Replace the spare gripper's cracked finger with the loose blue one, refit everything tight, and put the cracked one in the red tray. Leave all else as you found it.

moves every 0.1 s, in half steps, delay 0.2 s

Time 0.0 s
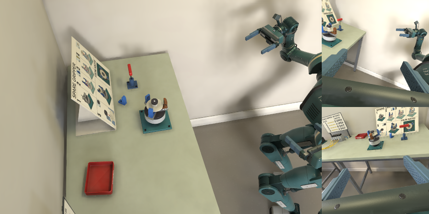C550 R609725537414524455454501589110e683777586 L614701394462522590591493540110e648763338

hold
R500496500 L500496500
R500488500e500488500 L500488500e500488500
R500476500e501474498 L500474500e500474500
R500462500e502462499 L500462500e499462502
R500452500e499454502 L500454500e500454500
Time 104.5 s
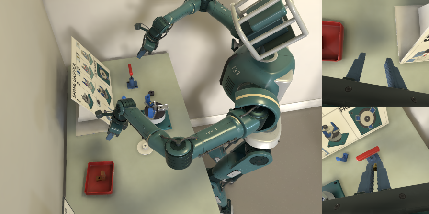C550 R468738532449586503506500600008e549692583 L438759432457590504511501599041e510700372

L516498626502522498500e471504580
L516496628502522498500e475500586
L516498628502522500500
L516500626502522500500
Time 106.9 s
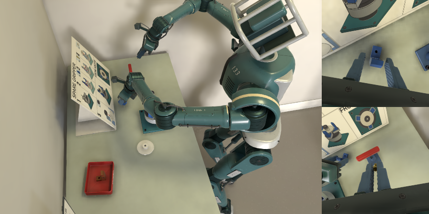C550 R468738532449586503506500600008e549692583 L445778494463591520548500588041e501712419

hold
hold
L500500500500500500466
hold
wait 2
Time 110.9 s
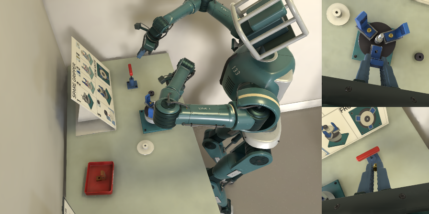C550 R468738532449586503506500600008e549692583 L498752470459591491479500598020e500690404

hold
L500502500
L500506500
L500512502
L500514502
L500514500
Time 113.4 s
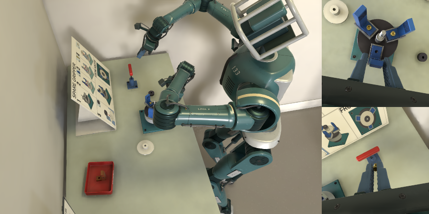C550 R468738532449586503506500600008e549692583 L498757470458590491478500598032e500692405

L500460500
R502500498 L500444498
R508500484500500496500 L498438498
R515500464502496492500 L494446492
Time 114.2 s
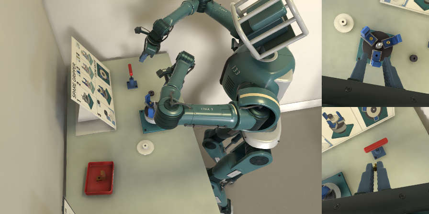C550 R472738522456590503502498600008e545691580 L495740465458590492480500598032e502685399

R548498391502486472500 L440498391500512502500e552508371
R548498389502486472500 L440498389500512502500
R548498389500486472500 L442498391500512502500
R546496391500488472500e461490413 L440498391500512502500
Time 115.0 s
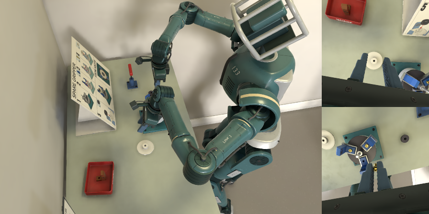C550 R493737477493600501482498598008e525686548 L472738421455589499496499600032e524691355

R506546484 L486498474
R500550496
R500552500
R500550502
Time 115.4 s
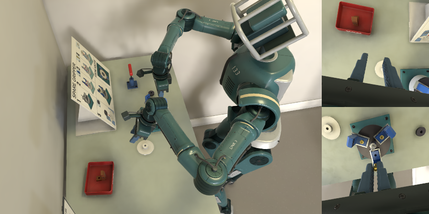C550 R496744469500600500479500598008e522690539 L467738411454589501500499600032e532694348

R500540500
R500526500
R500512500
hold
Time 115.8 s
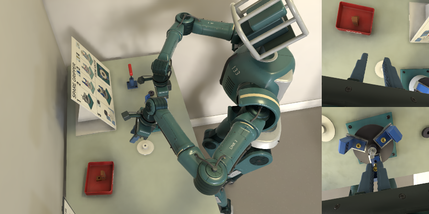C550 R496753469500600500479500598008e522695540 L467738411454589501500499600032e532694348

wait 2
R500500500
R500504500
R500508500
R500512500
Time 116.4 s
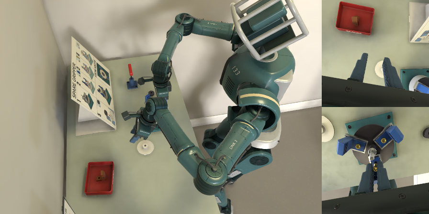C550 R496754469500600500479500598008e522696540 L467738411454589501500499600032e532694348

R500512500
R500512500
R498512500
R498510500
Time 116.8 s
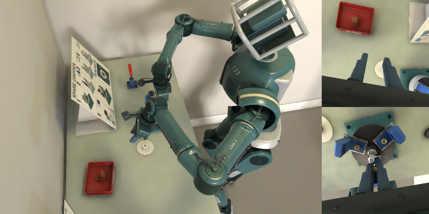C550 R496757469500600500479500598008e522697540 L467738411454589501500499600032e532694348

R500508500
hold
R500502500
hold
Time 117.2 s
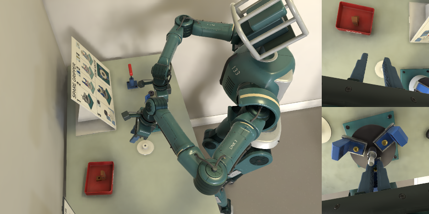C550 R496759469500600500479500598008e521698539 L467738411454589501500499600032e532694348

hold
R500500500500500500515
hold
hold
hold
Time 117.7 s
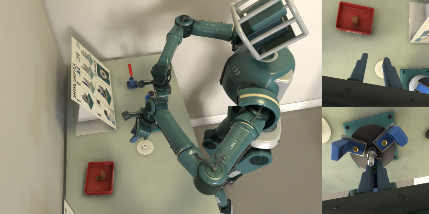C550 R496759469500600500479500598014e521698539 L467738411454589501500499600032e532694348

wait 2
R500490500
R500478500
R500458500
R500446500
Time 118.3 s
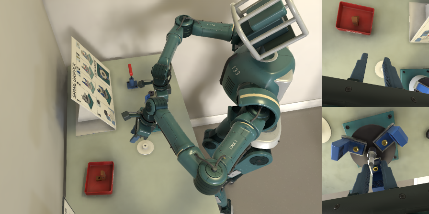C550 R496758469500600500479500598023e522698539 L467738411454589501500499600032e532694348

R502440500
R498442502500498500514
R490452514500490498500
R478464532500476498500
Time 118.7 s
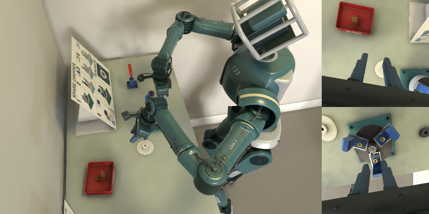C550 R496748469500600500479500598023e522692540 L467738411454589501500499600032e532694348

R459482561500456500500
R441494585500438500500
R435504597500428500500
R433506599500424500500
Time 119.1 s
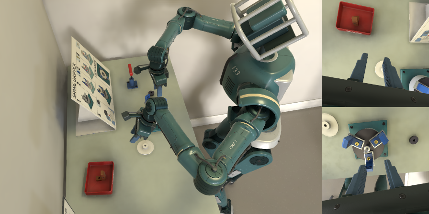C550 R491740476500600500461500592037e523689544 L467738411454589501500499600032e532694348

R434510601502422500500
R434514601502422500500
R432516601500422500500
R433516599500422500500
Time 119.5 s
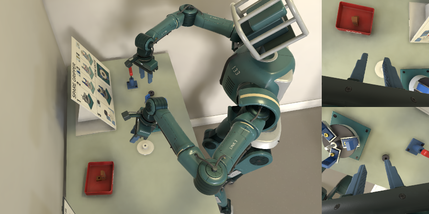C550 R477741496500600500420500560037e526692553 L467738411454589501500499600032e532694348

R437518595502424502500
R441518587502430502500
R455518563500446502500
R473516538500464500500
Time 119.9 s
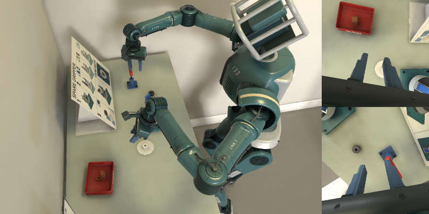C550 R463745517500600500400500508037e527695556 L467738411454589501500499600032e532694348

R488510516502482500500
hold
hold
hold
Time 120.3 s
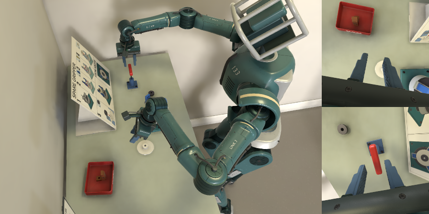C550 R456748527500600500402500480037e526697554 L467738411454589501500499600032e532694348

R500510500
R500524500
R500542500
R498556500
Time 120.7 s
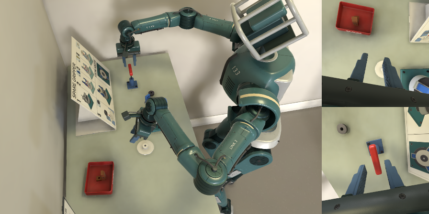C550 R456749527500600500402500480037e526697554 L467738411454589501500499600032e532694348

R500564500
R500560500
R500546500
R500532500
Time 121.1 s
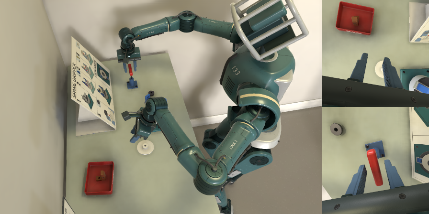C550 R456760527500600500402500480037e526702554 L467738411454589501500499600032e532694348

R500516500
R500506500
hold
R500500500500500500462
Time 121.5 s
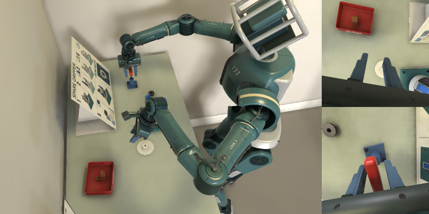C550 R456767527500600500402500480037e526706554 L467738411454589501500499600032e532694348

hold
hold
hold
hold
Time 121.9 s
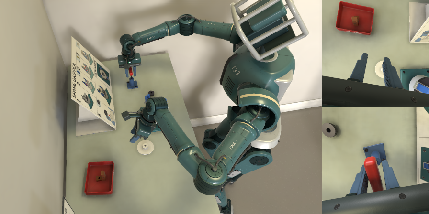C550 R456767527500600500402500480023e526706554 L467738411454589501500499600032e532694348

hold
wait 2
R500488500
R500476500
R500458500
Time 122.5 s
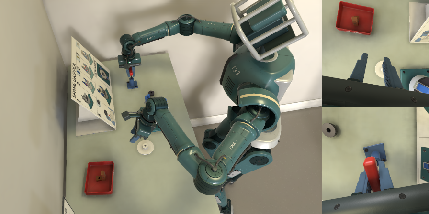C550 R456767527500600500402500480015e526706554 L467738411454589501500499600032e532694348

R500446500
R500438500
R502440498
R506442490500492500500
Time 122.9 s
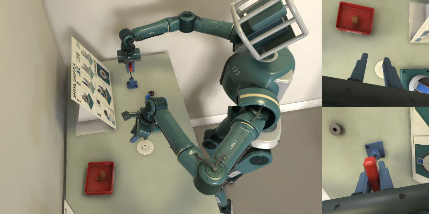C550 R456758527500600500402500480015e526702554 L467738411454589501500499600032e532694348

R514444478500478500500
R529444456500454500500
R545444433500430498500
R555446419500416498500
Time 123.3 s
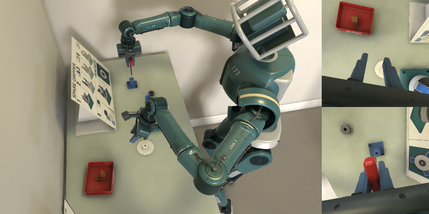C550 R458745524499600500405500469015e526696555 L467738411454589501500499600032e532694348

R559446413500410498500
R559446411500408498500
R561446409500406498500
R563454409500408498500
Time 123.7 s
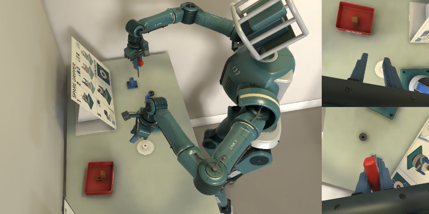C550 R470734507499600500441500420015e527691555 L467738411454589501500499600032e532694348

R565464407500408498500
R565476405500408498500
R565484405500408498500e489486454
R559496413500416498500
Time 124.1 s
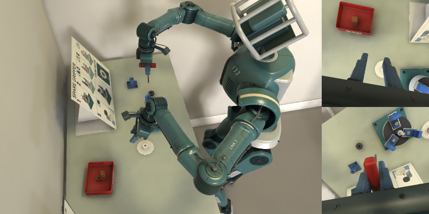C550 R483725488500600500504500400015e526686549 L467738411454589501500499600032e532694348

R551506425498430500500 L500500500
R533524451498456500500
R516540478500478500500
R504550494
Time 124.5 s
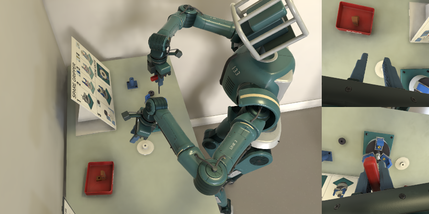C550 R495725471500600500557500418015e523685539 L467738411454589501500499600032e532694348

R500552498
R498542500
R500528502
hold
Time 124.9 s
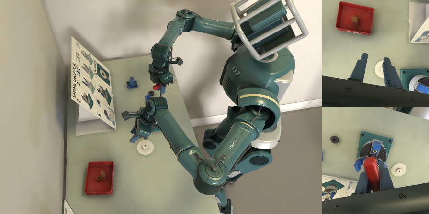C550 R496735469500600500562500421015e522690538 L467738411454589501500499600032e532694348

R500504500
hold
hold
R500502500500490500500
R500506500500478500500
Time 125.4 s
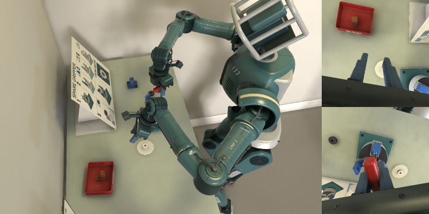C550 R496737469500600500562500421015e522692539 L467738411454589501500499600032e532694348

R500510502500466500500
R500514502500460500500
R500516502500468498500
R500516500500480500500
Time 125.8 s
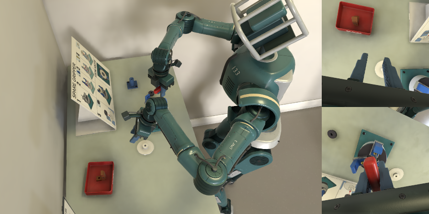C550 R496739469500600500575500434015e522693539 L467738411454589501500499600032e532694348

R498512500500492500500
R500506500500506500500
R500504500500548500500
R500504500500592500500
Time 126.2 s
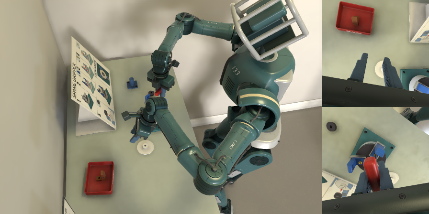C550 R496741469500600500582500443015e522695539 L467738411454589501500499600032e532694348

R500504500500616500500
R500504500500622500500
R500504500500622500500
R500504500498622502500
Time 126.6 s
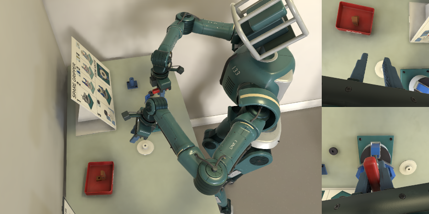C550 R496741469500600500532500405015e522694539 L467738411454589501500499600032e532694348

R500504500498622502500
R498504500500622500500
R498504500500622500500
R498504500500622502500
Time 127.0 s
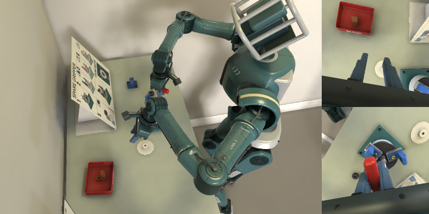C550 R496742469500600500448500415015e522693540 L467738411454589501500499600032e532694348

R498504500500622502500
R498504500500622502500
R498504500500622502500e502484500
R498504500500622502500
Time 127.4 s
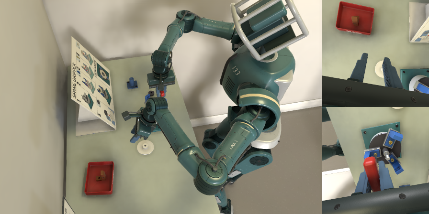C550 R496742469500600500401500486015e522692540 L467738411454589501500499600032e532694348

R498504500500622502500
R498504500500622502500
R498504500500622502500
R498504500500620502500
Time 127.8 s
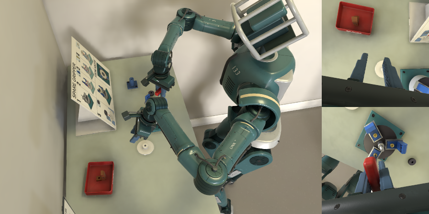C550 R496742469500600500425500566015e522689539 L467738411454589501500499600032e532694348

R498504502500622502500
R498504502500622502500
R498504502500622502500
R498504502500622500500
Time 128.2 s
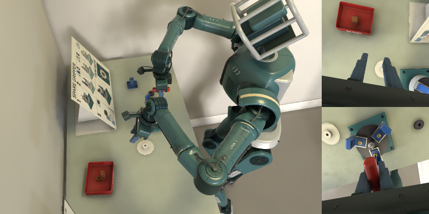C550 R496742469500600500502500600015e523687539 L467738411454589501500499600032e532694348

R498504500500622500500
R498504500500622500500
R498504500500622502500
R498504500500614502500
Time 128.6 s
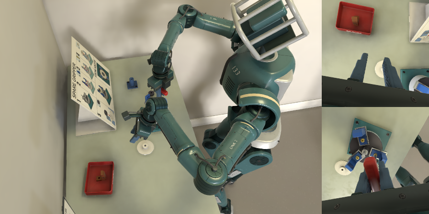C550 R496742469501600500578500563015e523685539 L467738411454589501500499600032e532694348

R498504500500574500500
R498504500500530500500
hold
hold
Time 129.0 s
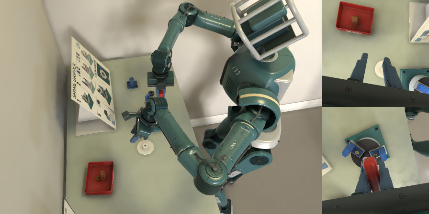C550 R496742469501600500600499503015e524682539 L467738411454589501500499600032e532694348

R500496500
R500488500500492502500
R500488500500452500500
R500494500500406500500
R500500500502384500500
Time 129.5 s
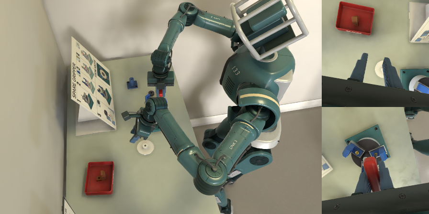C550 R496741469500600500600500504015e524682539 L467738411454589501500499600032e532694348

R500500500502380500500
R500500500502378500500
R500500498500378500500
R500500500500378500500
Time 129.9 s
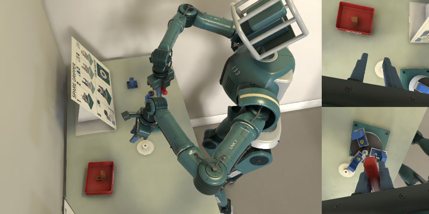C550 R496740469500600501569499572015e523684539 L467738411454589501500499600032e532694348

R500502500500376498500
R500500500500378498500
R500500500500378500500
R502500500500380500500
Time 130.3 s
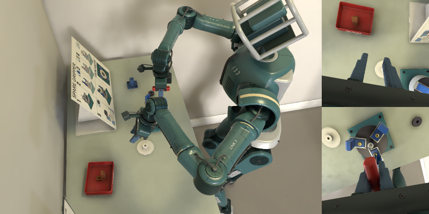C550 R496740469500600500488500599015e523687539 L467738411454589501500499600032e532694348

R502500500500378500500
R500500500500378500500
R500500500502376500500
R500500500502378500500
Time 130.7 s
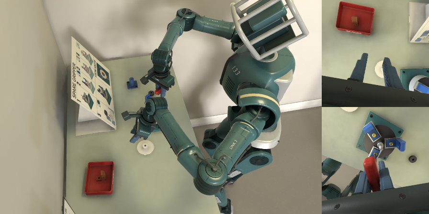C550 R496740469500600500416500553015e522690540 L467738411454589501500499600032e532694348

R500500498500378500500
R500500500500378498500
R500500500500378498500
R500500500500378500500
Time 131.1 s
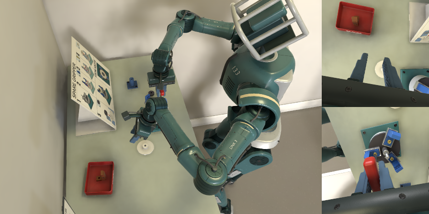C550 R496740469499600500405499467015e522692540 L467738411454589501500499600032e532694348

R502500500500378500500
R502500500502378500500
R500500500502378500500
R500500500500376500500
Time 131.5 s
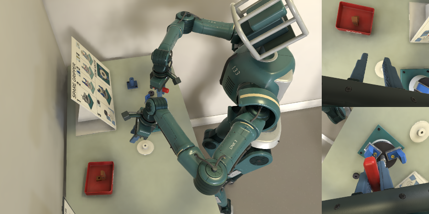C550 R496740469500600499466499406015e522693540 L467738411454589501500499600032e532694348

R500500500500386498500
R500500500500428500500
R500502500500472500500
hold
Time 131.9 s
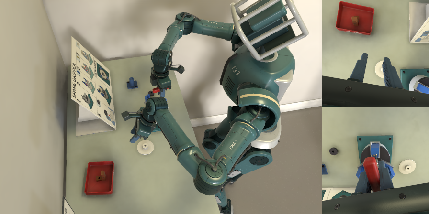C550 R496740469500600500549500413015e522695539 L467738411454589501500499600032e532694348

hold
R500500500500500500500
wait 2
R498500500
R498502502
R498506502
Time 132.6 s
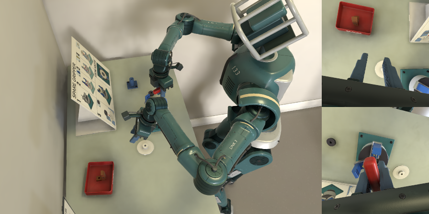C550 R496740469500600500560500420015e522695539 L467738411454589501500499600032e532694348

R500510502500508500500
R500508500500548500500
R500504500500594500500
R500504500500618500500
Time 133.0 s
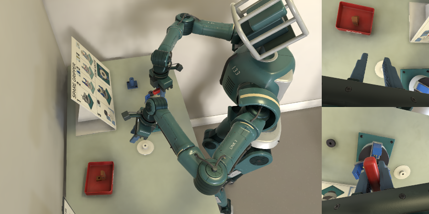C550 R496742470500600499555499417015e522696540 L467738411454589501500499600032e532694348

R500504500500622500500
R500504500500624500500e500488498
R500504500500624502500
R500504500500622502500
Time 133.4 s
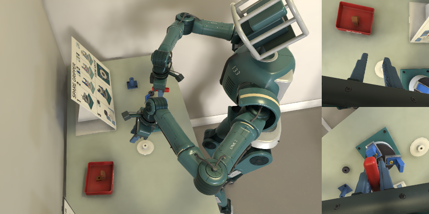C550 R496742470500600499476500403015e522695540 L467738411454589501500499600032e532694348

R498504500500624500500
R498504500500624500500
R498504500500624502500
R500504500500624502500
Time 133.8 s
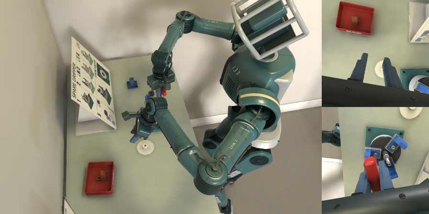C550 R496742469500600500409500458015e522693540 L467738411454589501500499600032e532694348

R498504500500624502500
R498504500500624502500
R498504500500624502500
R498504500500624502500
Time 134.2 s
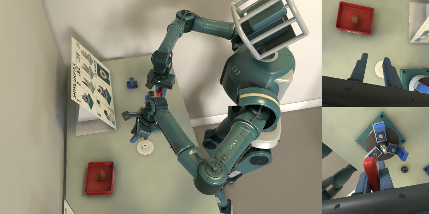C550 R496742469500600500410500544015e522691540 L467738411454589501500499600032e532693348

R498504500500624502500
R498504500500624502500
R496504500500624502500
R496504500500624500500
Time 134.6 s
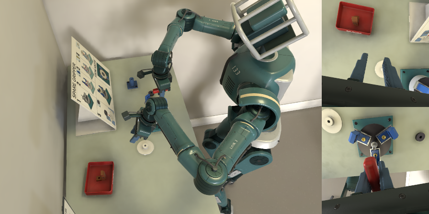C550 R496742469500600500477500597015e522690539 L467738411454589501500499600032e532693348

R498504502500624502500e504482502
R498504502500624502500
R498502502500622502500
R498502500500624502500
